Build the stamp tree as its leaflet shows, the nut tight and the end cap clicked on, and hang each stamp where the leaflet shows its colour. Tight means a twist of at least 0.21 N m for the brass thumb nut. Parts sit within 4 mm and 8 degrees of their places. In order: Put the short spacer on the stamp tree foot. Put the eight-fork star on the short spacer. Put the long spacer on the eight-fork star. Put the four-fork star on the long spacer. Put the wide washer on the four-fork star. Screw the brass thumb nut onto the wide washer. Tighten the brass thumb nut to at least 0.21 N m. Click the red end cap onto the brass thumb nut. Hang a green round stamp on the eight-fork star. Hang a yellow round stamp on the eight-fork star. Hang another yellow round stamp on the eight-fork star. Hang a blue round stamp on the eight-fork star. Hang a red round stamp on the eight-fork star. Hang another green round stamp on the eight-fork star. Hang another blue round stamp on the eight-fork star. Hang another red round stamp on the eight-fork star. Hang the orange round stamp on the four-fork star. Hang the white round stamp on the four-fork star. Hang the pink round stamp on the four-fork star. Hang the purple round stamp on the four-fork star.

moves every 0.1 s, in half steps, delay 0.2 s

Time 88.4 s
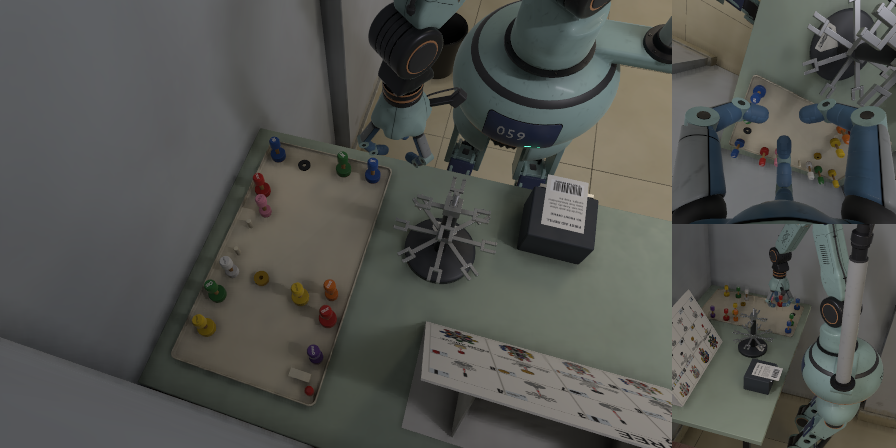C563 R512678375502600502467503406038t500473633i523513633m477514633e557545400

R417546537499470502500
R415546540499468502500
R414544542499468502500
R414542542499470502500
R416542543499470502500
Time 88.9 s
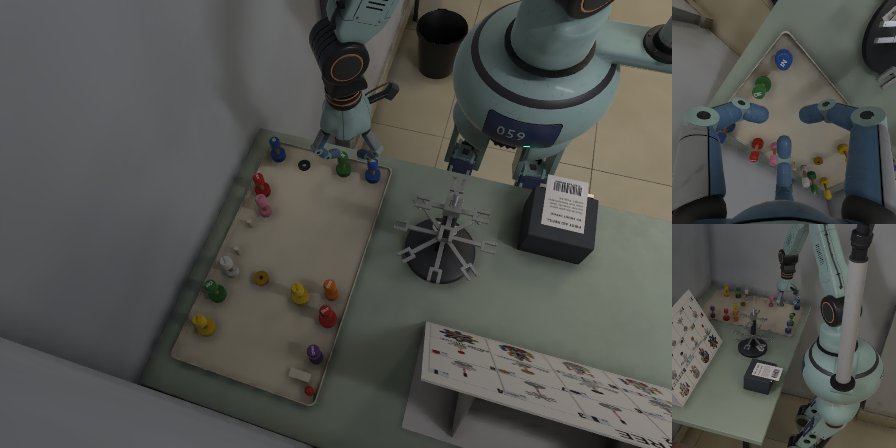C563 R489691386501600501496501400038t500473633i523513633m477514633e536556400

R420542541499470502500
R426540538498472503500
R451536524498482503500
R477530512499492502500
R491518504
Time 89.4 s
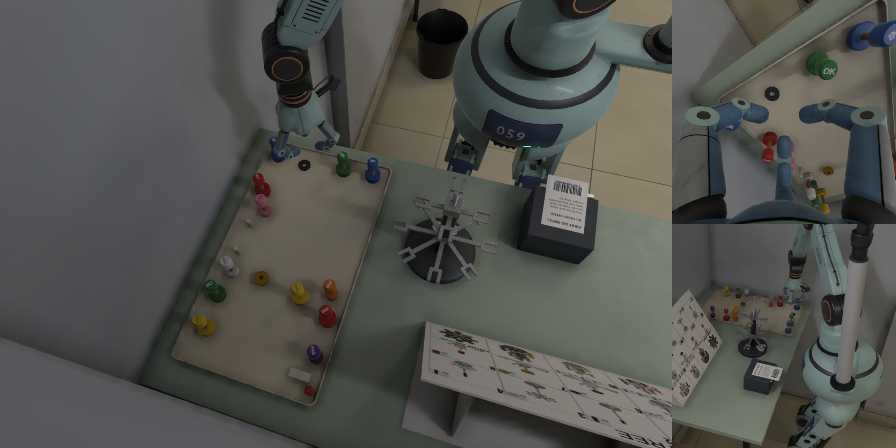C563 R468702398501600500524500403038t500473633i523513633m477514633e519570405

hold
R500500500502500501500
hold
hold
hold
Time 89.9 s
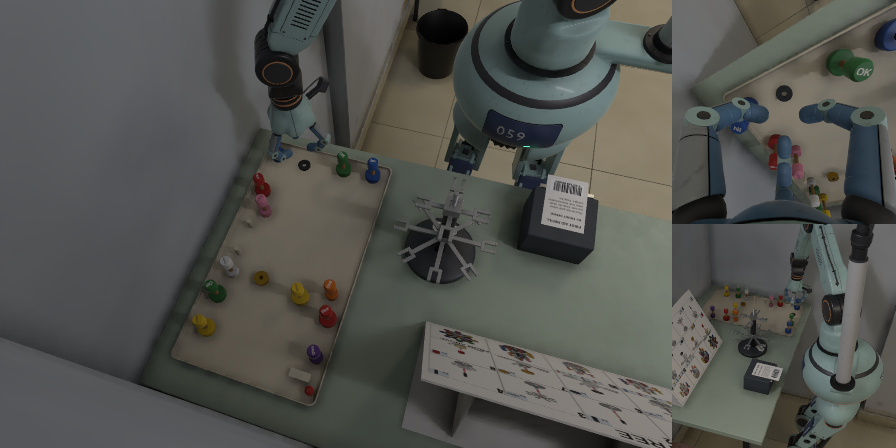C563 R464706400500600500528500404038t500473633i523513633m477514633e516573406

hold
R502514501
R503530502
R503550502498500499500
R502564501
R502560501
